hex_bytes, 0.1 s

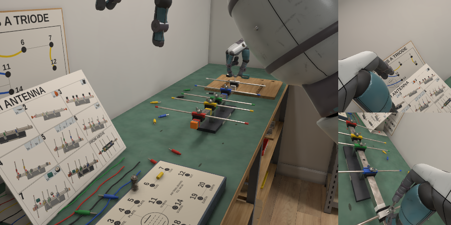R 312 349 1399, -3 100 -1, -96 -3 -28, 16, tips 22 32 153, 23 81 154, 9 55 80. L -71 45 607, -34 91 25, 72 42 -54, 119, tips 21 14 152, 30 -130 154, 6 -130 154. Base. Camera 498, 0 37 93, 100 0 0

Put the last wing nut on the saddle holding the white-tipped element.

80280281B800800800FE7800800800800800800800800800800800800800800800000800800800800800800800800800800800800
